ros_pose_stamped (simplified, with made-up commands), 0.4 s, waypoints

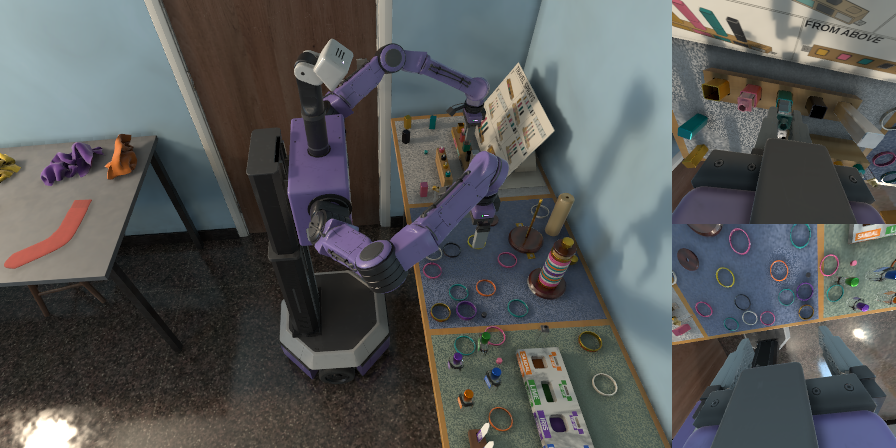R 450 -270 314, 0 0 -100, 0 -100 0, 94. L 606 359 101, 0 2 -100, -2 -100 -2, 20. Base. Camera 139 -1011 1263, -4 64 -77, 100 -3 -9
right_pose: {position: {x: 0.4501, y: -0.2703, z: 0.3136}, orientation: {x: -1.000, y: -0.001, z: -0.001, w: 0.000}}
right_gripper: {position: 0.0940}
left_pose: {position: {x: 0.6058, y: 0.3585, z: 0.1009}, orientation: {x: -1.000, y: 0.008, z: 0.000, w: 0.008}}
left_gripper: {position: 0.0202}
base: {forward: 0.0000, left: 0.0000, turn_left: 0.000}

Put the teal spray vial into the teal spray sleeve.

left_pose: {position: {x: 0.6059, y: 0.3586, z: 0.0758}, orientation: {x: -1.000, y: 0.008, z: -0.001, w: 0.008}}
left_gripper: {position: 0.0158}
